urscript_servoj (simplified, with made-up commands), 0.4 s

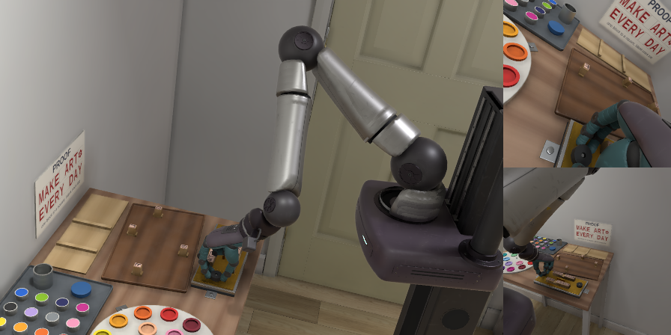R joints 32 63 49 128 49 -62 -46, 450 47 36, 0 1 -100, 93 -37 -1, 18, tips 15 30 124, 24 63 125, 6 63 125, -10 43 56, -22 42 51. Torso joints 728. Base. Camera 533 1216 1005, -9 -86 -51, -99 2 14
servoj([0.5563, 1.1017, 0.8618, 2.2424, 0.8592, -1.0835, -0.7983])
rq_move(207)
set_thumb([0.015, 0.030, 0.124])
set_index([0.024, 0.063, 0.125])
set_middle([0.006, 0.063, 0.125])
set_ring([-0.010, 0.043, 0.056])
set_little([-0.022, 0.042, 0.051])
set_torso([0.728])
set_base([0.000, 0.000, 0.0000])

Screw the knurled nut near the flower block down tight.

servoj([0.3643, 1.2587, 0.9883, 1.9123, 1.5198, -1.5574, -0.2555])
rq_move(246)
set_thumb([0.018, 0.047, 0.119])
set_index([0.023, 0.056, 0.123])
set_middle([0.006, 0.056, 0.123])
set_ring([-0.010, 0.043, 0.055])
set_little([-0.021, 0.042, 0.051])
set_base([0.000, 0.000, -0.0005])
